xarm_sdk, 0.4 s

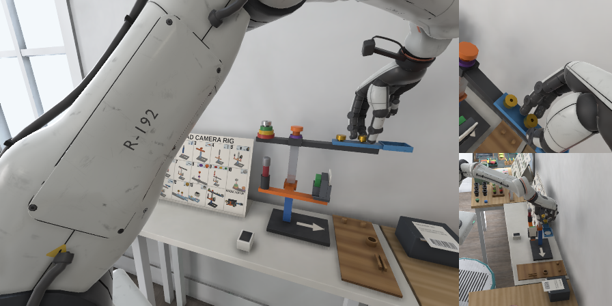R 745 -135 355, 3 2 -100, 83 55 3, 18, tips 12 44 176, 43 78 178, 12 89 178, -14 59 88, -30 57 80. Camera 74 -211 481, 72 62 -31, 65 -76 1
arm.set_servo_cartesian([744.5, -134.6, 355.4, 178.0, 0.1, 123.5])
arm.set_gripper_position(111)
arm.move_thumb(12.4, 44.3, 176.4)
arm.move_index(42.6, 78.1, 177.9)
arm.move_middle(11.7, 88.7, 177.8)
arm.move_ring(-13.9, 59.4, 87.8)
arm.move_little(-30.4, 57.5, 79.6)

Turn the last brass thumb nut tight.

arm.set_servo_cartesian([744.5, -134.7, 355.4, 178.1, 0.0, 123.4])
arm.set_gripper_position(0)
arm.move_thumb(21.9, 62.0, 173.2)
arm.move_index(35.4, 70.1, 175.5)
arm.move_middle(11.7, 75.0, 174.4)
arm.move_ring(-14.0, 59.6, 87.2)
arm.move_little(-29.9, 57.5, 79.8)
